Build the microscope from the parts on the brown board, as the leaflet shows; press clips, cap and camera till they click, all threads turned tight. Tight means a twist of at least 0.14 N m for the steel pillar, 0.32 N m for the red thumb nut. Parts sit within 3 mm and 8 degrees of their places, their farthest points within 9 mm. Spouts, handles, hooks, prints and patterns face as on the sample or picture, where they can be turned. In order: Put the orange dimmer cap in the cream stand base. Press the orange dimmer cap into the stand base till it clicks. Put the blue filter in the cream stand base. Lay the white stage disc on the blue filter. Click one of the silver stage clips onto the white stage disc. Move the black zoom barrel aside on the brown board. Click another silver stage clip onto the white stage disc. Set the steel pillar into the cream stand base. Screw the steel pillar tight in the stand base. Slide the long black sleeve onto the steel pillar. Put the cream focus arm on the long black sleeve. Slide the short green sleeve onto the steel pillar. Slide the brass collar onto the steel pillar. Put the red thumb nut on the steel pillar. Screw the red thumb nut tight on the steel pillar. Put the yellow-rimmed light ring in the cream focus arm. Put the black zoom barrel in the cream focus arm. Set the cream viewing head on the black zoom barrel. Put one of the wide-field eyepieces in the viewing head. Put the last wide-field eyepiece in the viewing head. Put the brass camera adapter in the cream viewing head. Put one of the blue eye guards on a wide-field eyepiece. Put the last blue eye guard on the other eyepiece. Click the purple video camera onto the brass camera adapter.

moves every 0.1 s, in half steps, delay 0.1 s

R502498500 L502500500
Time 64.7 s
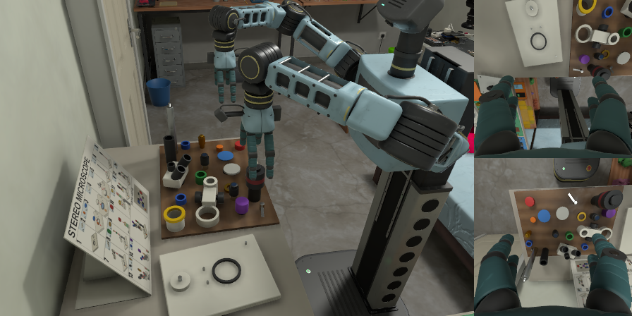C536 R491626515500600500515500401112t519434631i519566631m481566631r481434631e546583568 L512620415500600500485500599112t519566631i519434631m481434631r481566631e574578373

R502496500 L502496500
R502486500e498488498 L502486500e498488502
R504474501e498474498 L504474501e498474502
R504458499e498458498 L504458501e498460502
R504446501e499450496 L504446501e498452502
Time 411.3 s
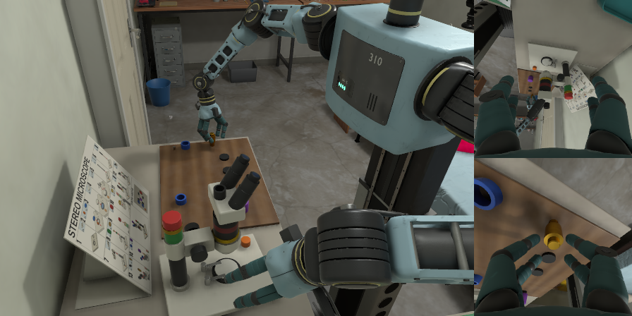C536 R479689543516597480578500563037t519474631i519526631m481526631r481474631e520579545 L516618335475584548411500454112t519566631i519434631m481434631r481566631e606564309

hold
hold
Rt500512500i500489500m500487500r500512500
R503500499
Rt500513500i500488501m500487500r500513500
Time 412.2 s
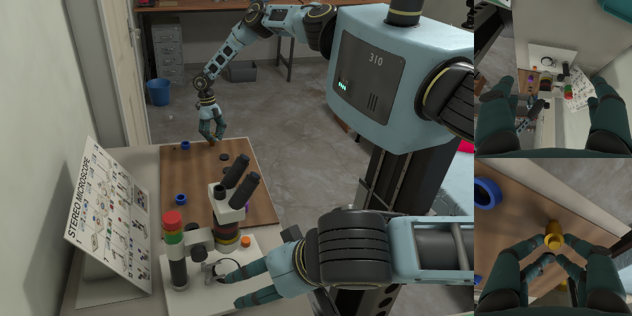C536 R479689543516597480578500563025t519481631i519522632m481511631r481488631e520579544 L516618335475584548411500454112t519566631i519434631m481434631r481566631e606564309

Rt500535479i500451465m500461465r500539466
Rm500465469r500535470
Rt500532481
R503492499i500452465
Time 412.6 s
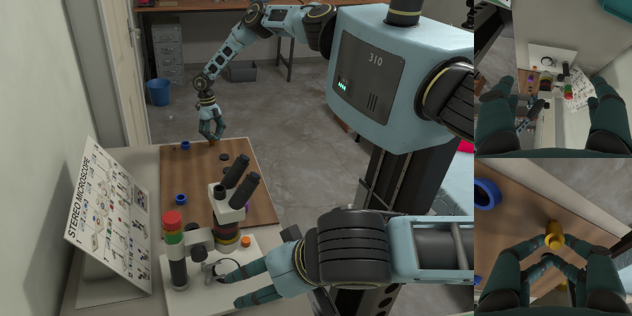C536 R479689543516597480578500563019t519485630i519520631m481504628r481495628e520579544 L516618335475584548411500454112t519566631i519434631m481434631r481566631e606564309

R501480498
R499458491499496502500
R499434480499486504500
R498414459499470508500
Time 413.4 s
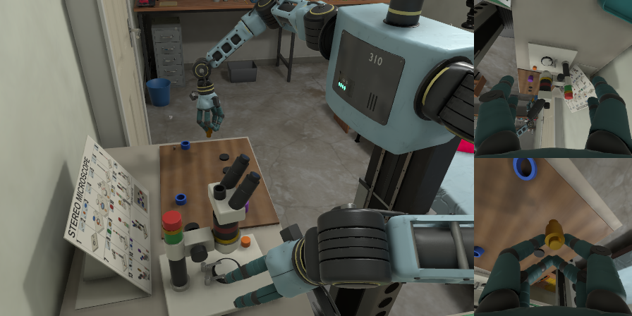C536 R478670531513598484557506582019t519485630i519520631m481504628r481495628e533571552 L516618335475584548411500454112t519566631i519434631m481434631r481566631e606564309

R483424379501424515500
R485432375503424516500
R486436371503426514500
R489438370503426514500
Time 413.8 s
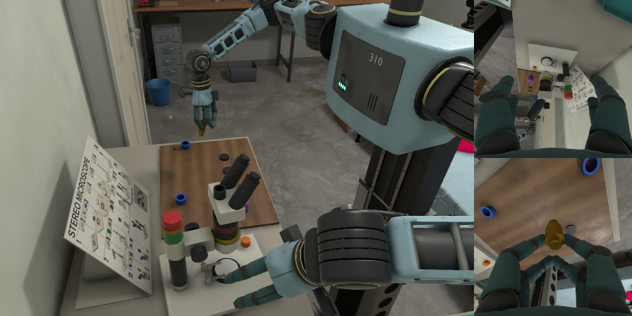C536 R475657511509599491515508598019t519485630i519520631m481504628r481495628e530571550 L516618335475584548411500454112t519566631i519434631m481434631r481566631e606564309

R491438369504426512500
R495440370505424510500
R499440371505424508500e422496452
R503440371505424508500
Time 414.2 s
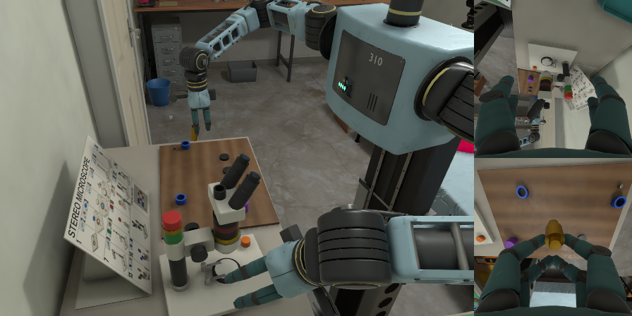C536 R473647489505600497471504596019t519485630i519520631m481504628r481495628e519571544 L516618335475584548411500454112t519566631i519434631m481434631r481566631e606564309

R505438372506426507500
R510438371508426507500t500531482i500452464
R514438371509426505500
R518438372509426503500e422478400 Le500500500
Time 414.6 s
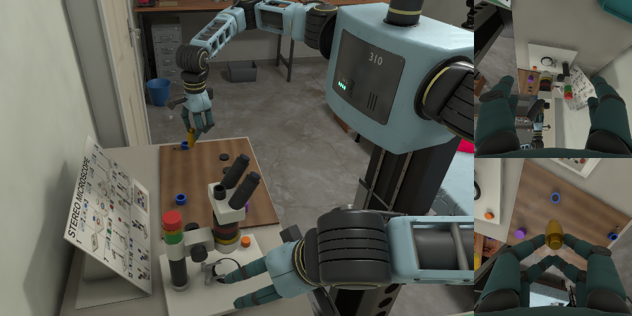C536 R473637467501600503433498574019t519485630i519520631m481504628r481495628e505570532 L516618335475584548411500454112t519566631i519434631m481434631r481566631e606564309

R522438374510426502500e428472390
R525440375512426502500e436470384
R530440374513424500500e445470373
R534440374513426500500e456470371
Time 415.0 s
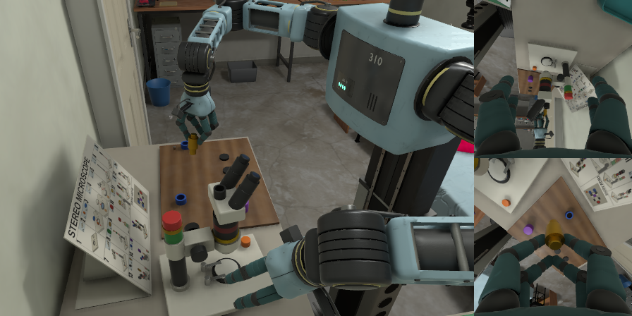C536 R476626446497599510408493539019t519485630i519520631m481504628r481495628e493565513 L516618335475584548411500454112t519566631i519434631m481434631r481566631e606564309

R536440375513426499500e467470364
R538442375514426497500e480472364
R538442375515426495500e493470359
R539448378515428495500e506472359
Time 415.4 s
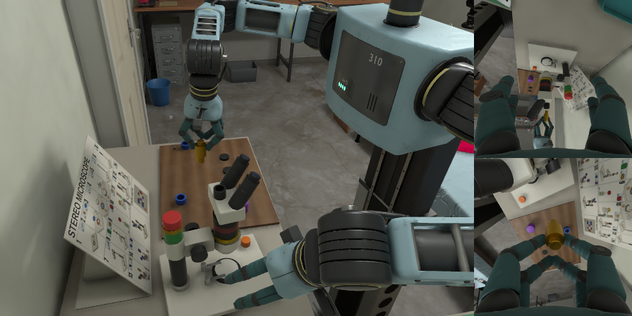C536 R482617424492598516400493495019t519485630i519520631m481504628r481495628e489560489 L516618335475584548411500454112t519566631i519434631m481434631r481566631e606564309

R538454382515432495500
R535468396513440494500
R527482416510454495500e529478400
R519498443505470498500e525478433
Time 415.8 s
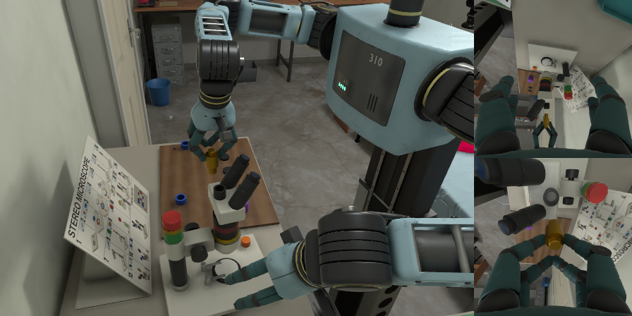C536 R488609404489597522410499457019t519485630i519520631m481504628r481495628e492556468 L516618335475584548411500454112t519566631i519434631m481434631r481566631e606564309

R511510466502484501500i500452463
R506514483500492500500
hold
hold
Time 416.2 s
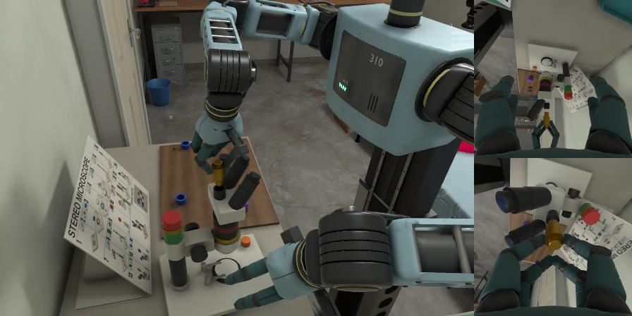C536 R490611398487596523414501448019t519485630i519520631m481504628r481495628e495554462 L516618335475584548411500454112t519566631i519434631m481434631r481566631e606564309

hold
hold
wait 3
R502500507
R501500509
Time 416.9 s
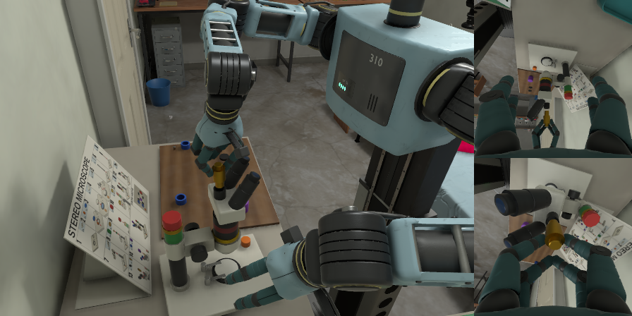C536 R490611398487597523415501448019t519485630i519520631m481504628r481495628e495554462 L516618335475584549411500454112t519566631i519434631m481434631r481566631e606564309

hold
hold
hold
hold
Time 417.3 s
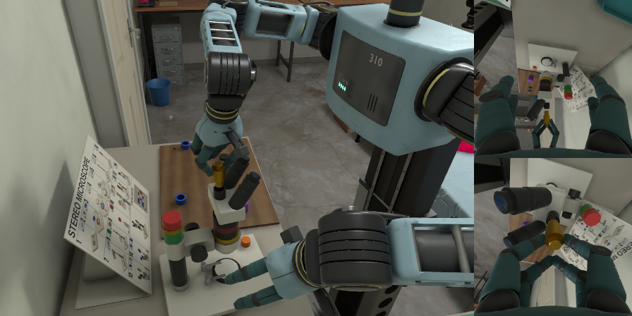C536 R490611398487597523415501448019t519485630i519520631m481504628r481495628e494554463 L516618335475584549411500454112t519566631i519434631m481434631r481566631e606564309

R502500505497500501500
R503504510496500505500
R504508512493500506500t500530483
R504510512493500506500
R503512510
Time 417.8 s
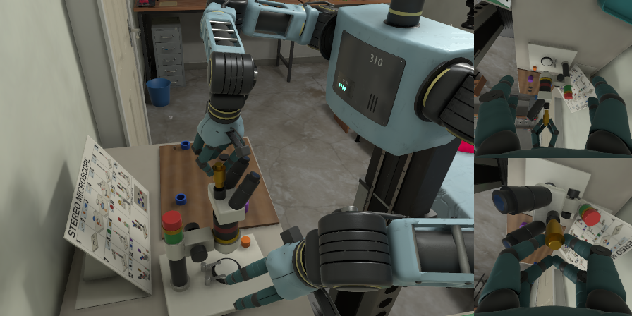C536 R490613399484597520415497448019t519485630i519520631m481504628r481495628e493554465 L516618335475584549411500454112t519566631i519434631m481434631r481566631e606564309

R502512505
R501512503
R501512503
R501514503
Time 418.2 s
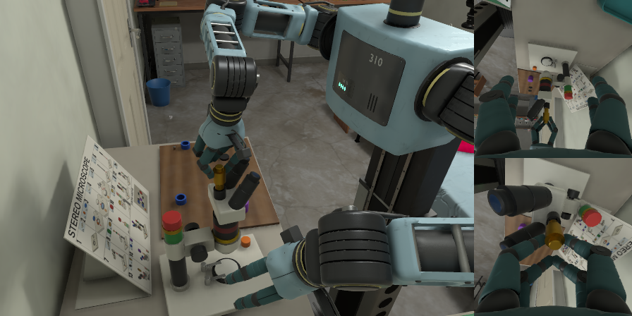C536 R490614399484597519415496448019t518485630i519520631m481504628r481495628e493555466 L516618335475584549411500454112t519566631i519434631m481434631r481566631e606564309

R500498504
hold
hold
hold
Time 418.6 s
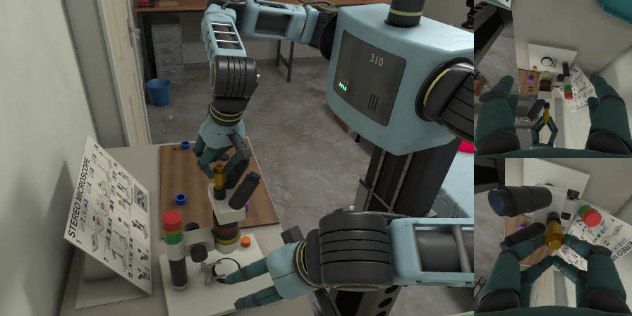C536 R490614400484597519415496448019t518485630i519520631m481504628r481495628e493555466 L516618335475584549411500454112t519566631i519434631m481434631r481566631e606564309

hold
hold
R500492504
R500488504
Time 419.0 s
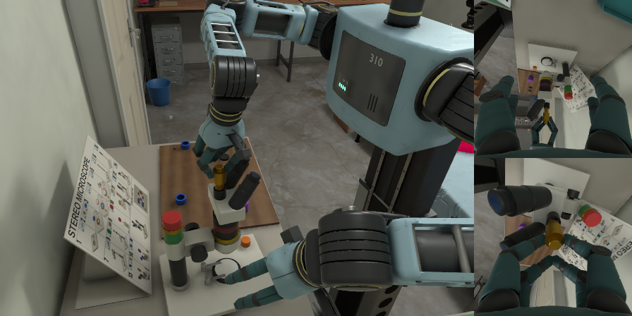C536 R490614400484597519415496448019t518485630i519520631m481504628r481495628e493555466 L516618335475584549411500454112t519566631i519434631m481434631r481566631e606564309

R500488504
R503492503
hold
hold
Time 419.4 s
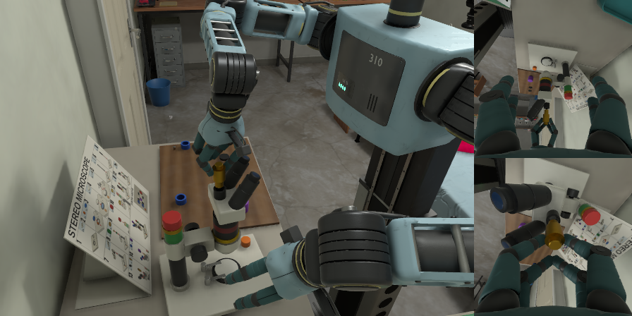C536 R490613400484597519415496448019t518485630i519520631m481504628r481495628e493554466 L516618335475584549411500454112t519566631i519434631m481434631r481566631e606564309

hold
Rt500530484i500452462
hold
hold
R501500503498500499500
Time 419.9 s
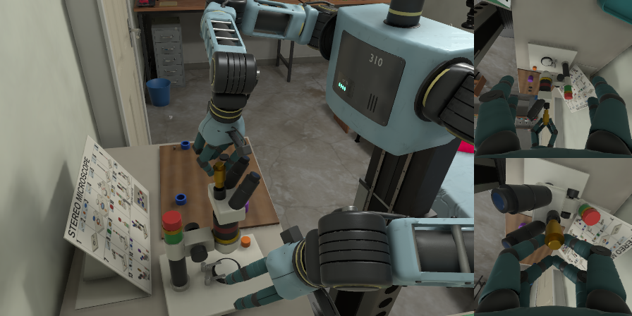C536 R490613400484597519415496448019t518484630i519520631m481504628r481495628e493554466 L516618335475584549411500454112t519566631i519434631m481434631r481566631e606564309

R502502501
R500504500
R500508500498500499500
R502510501
R501512503
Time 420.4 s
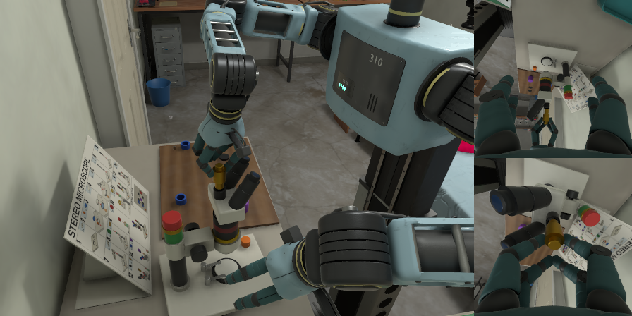C536 R490614399484597518415496448019t518484630i519520631m481504628r481495628e493555466 L516618335475584549411500454112t519566631i519434631m481434631r481566631e606564309

R501512503
R501514503
R501514503
R501514503
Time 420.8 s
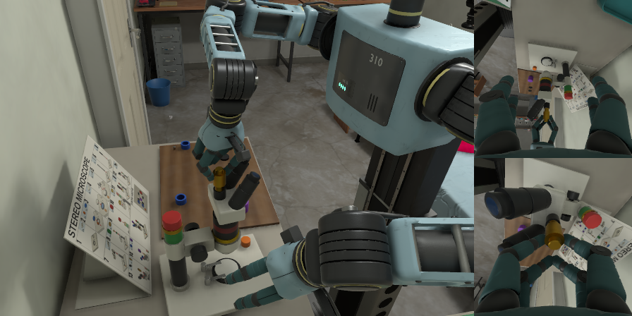C536 R490616399485597518415496448019t518484630i519520631m481504628r481495628e493556466 L516618335475584549411500454112t519566631i519434631m481434631r481566631e606564309

R501514503
R501512503
R501510503
hold
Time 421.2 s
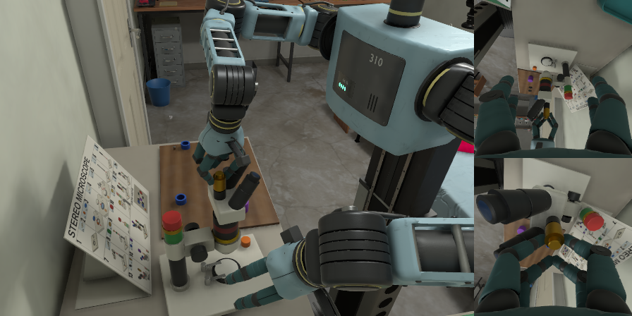C536 R490619399485597518415496448019t518484630i519520631m481504628r481495628e493557465 L516618335475584549411500454112t519566631i519434631m481434631r481566631e606564309

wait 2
Rt500516493i500471485m500480487r500520487
R501498503t500499500i500499500m500501500r500501500
R501496503t500498500i500502500m500502500r500498500
R501492503t500496500i500504500m500504500r500496500
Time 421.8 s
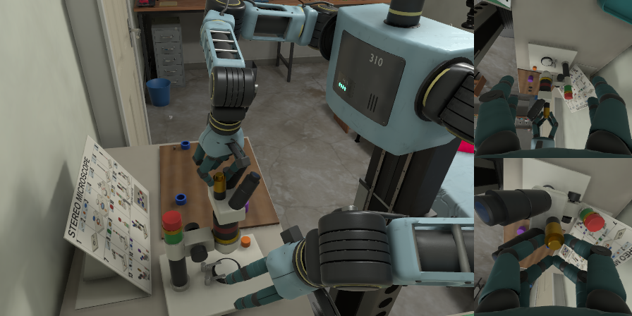C536 R490619399485597518415496448022t518483631i519521631m481506629r481494628e493557465 L516618335475584549411500454112t519566631i519434631m481434631r481566631e606564309

R501476503t500491500i500509500m500514501r500486501
R501460503t500490500i500509499m500516502r500485502
R502450505t500495500i500503500m500515502r500486502
R502452505i500498499
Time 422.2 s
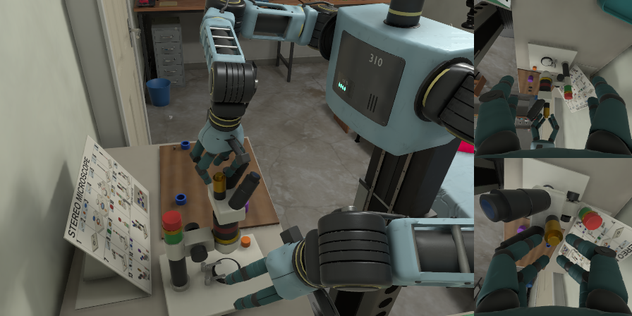C536 R490615399485597518415496448040t518473631i519529631m481518630r481481630e493555466 L516618335475584549411500454112t519566631i519434631m481434631r481566631e606564309

R500464504i500496500m500505501r500495501
hold
R501494503
Rm500501500
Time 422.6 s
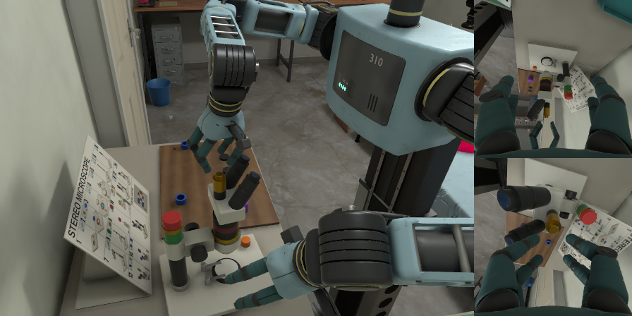C536 R490609399485597518415496448036t518474631i519526631m481525631r481475631e494553466 L516618335475584549411500454112t519566631i519434631m481434631r481566631e606564309

Rr500499500
hold
R500486506498508499500t500496500i500505500m500505500r500494500
R498464512496520500500
R489462530489538500500
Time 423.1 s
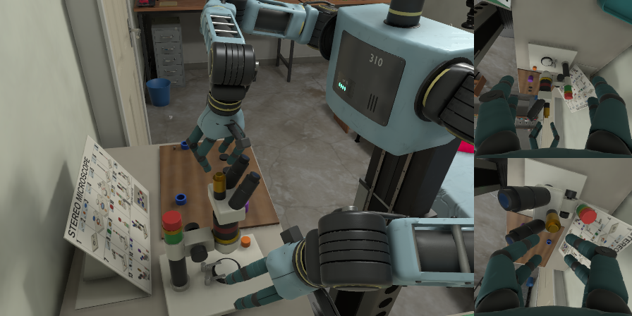C536 R489607399485597518413496452041t518471631i519528631m481528631r481471631e493553467 L516618335475584549411500454112t519566631i519434631m481434631r481566631e606564309

R476486557485556501500r500498500
R464524578483570500500
R461556588483578500500m500501500
R462576584484580498500
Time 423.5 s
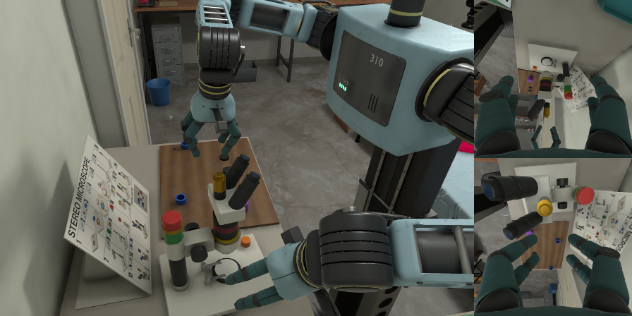C536 R484609410491599513401492487044t518470631i519530631m481530631r481470631e490554480 L516618335475584549411500454112t519566631i519434631m481434631r481566631e606564309

R467586577486582497500
R468590574487582495500
R469592572489582494500
R469594572489580494500e504542570
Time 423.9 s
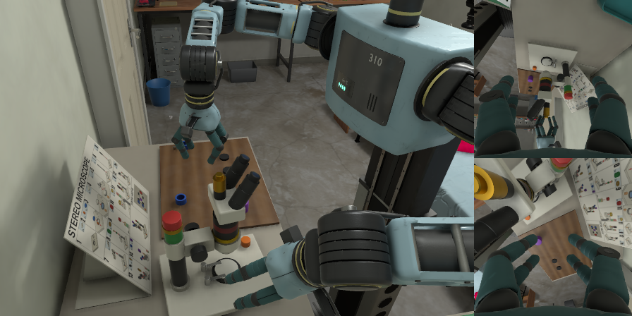C536 R479624422498600508406496535044t518470631i519530631m481530631r481470631e489562494 L516618335475584549411500454112t519566631i519434631m481434631r481566631e606564309

R468594574492580493500e508538565
R468594574492580493500
R468594574495582492500
R469594572495582492500
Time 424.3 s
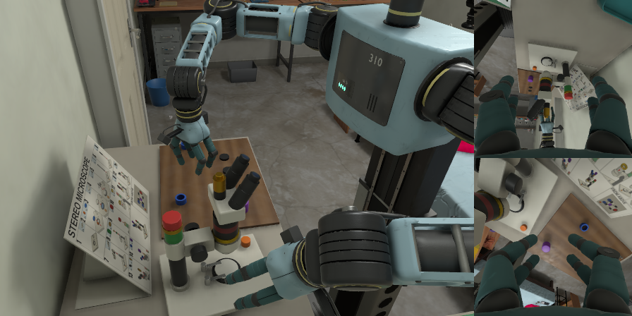C536 R473640434505600502433502574044t518470631i519530631m481530631r481470631e491569505 L516618335475584549411500454112t519566631i519434631m481434631r481566631e606564309

R469594572495582490500
R469594572498580489500
R469594572500580487500
R470596570501580485500
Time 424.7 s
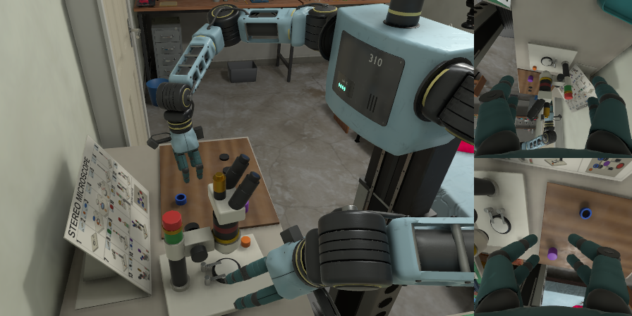C536 R468656445512599496474507596044t518470631i519530631m481530631r481470631e493576512 L516618335475584548411500454112t519566631i519434631m481434631r481566631e606564309

R470596568501580485500
R471596566504580484500
R474596563506578483500
R478590554506570485500
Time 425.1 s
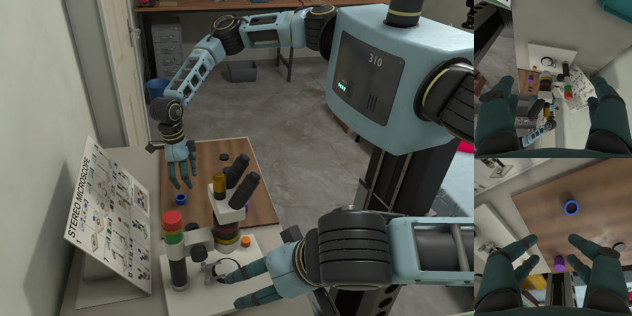C536 R463673456519598491522505597044t518470631i519530631m481530631r481470631e495583514 L516618335475584548411500454112t519566631i519434631m481434631r481566631e606564309

R483578541505556487500
R490560528503538493500
R494544517503522497500
R499530508
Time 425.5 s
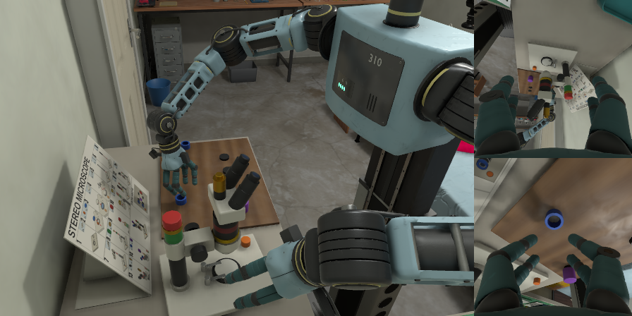C536 R460684462523597487547500588044t518470631i519530631m481530631r481470631e496590511 L516618335475584548411500454112t519566631i519434631m481434631r481566631e606564309

R500516504
hold
hold
hold
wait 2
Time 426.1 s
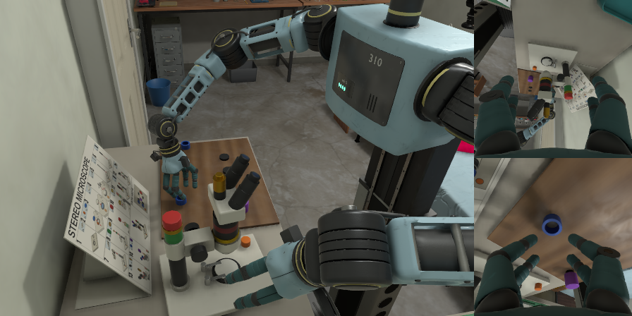C536 R460687462522597488548500588044t518470631i519530631m481530631r481470631e496591510 L516618335475584548411500454112t519566631i519434631m481434631r481566631e606564309

hold
R501498498
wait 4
R502520501
R502540501499500497500
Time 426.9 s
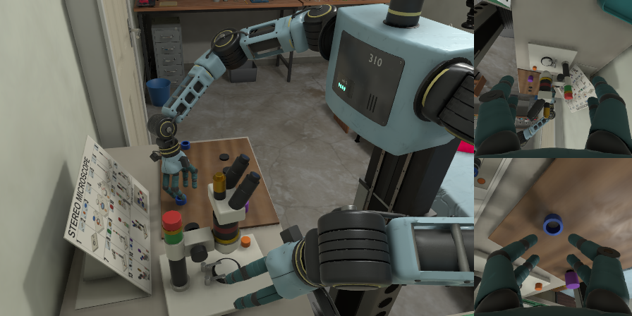C536 R460687462522597488548500588044t518470631i519530631m481530631r481470631e496591510 L516618335475584548411500454112t519566631i519434631m481434631r481566631e606564309

R502550501
R502542501
R502526501
R502512501
